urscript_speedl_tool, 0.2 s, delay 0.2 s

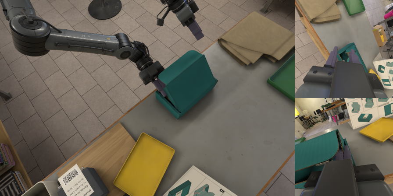R 33 628 302, 56 26 -79, -83 11 -55, 6. L 166 525 506, 61 72 -33, -3 -39 -92, 39. Base. Camera 722, -6 91 41, 100 6 0

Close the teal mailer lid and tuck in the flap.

speedl(in_tool([0.000, 0.000, 0.000, 0.00, 0.00, 0.00]), a=5) # right
rq_move(255) # right
speedl(in_tool([-0.077, 0.092, -0.006, 0.39, -0.36, -0.54]), a=5) # left
rq_move(122) # left
set_base([0.000, 0.000, 0.00])
